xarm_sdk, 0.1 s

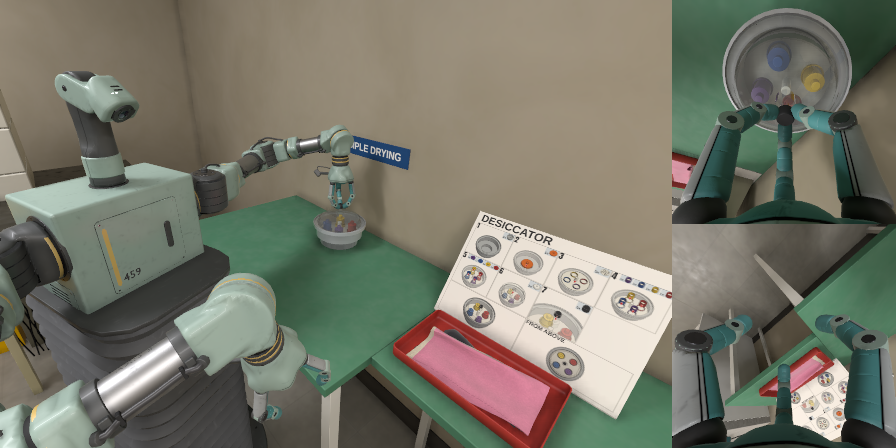R 489 -30 136, -1 39 -92, 0 92 39, 80, tips 0 -48 147, 41 24 147, -42 24 147. L 213 661 151, 7 -2 -100, -64 77 -6, 14, tips 0 18 146, 13 -7 145, -11 -5 145. Base. Camera 725 -332 616, -42 79 -44, 87 48 3
right.set_servo_cartesian([489.0, -29.8, 135.6, 156.9, -0.2, -179.6])
right.set_gripper_position(480)
right.move_thumb(0.0, -48.3, 146.8)
right.move_index(41.5, 23.9, 146.6)
right.move_middle(-41.6, 24.1, 146.8)
left.set_servo_cartesian([212.8, 661.0, 151.4, -176.3, 2.4, -140.3])
left.set_gripper_position(82)
left.move_thumb(0.0, 17.8, 145.9)
left.move_index(13.3, -6.6, 145.0)
left.move_middle(-10.9, -4.8, 144.7)
base.move(0.0, 0.0, 0.0)

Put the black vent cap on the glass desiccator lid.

right.set_servo_cartesian([489.1, -29.6, 135.6, 156.8, -0.3, -179.6])
right.set_gripper_position(481)
right.move_thumb(0.0, -48.5, 146.7)
right.move_index(41.9, 24.4, 146.5)
right.move_middle(-41.9, 24.4, 146.9)
left.set_servo_cartesian([212.9, 660.1, 149.3, -176.3, 2.4, -140.3])
left.set_gripper_position(0)
left.move_thumb(0.0, -4.3, 133.7)
left.move_index(-12.6, 10.3, 125.0)
left.move_middle(14.9, 9.4, 124.9)
base.move(0.0, -0.1, 0.0)
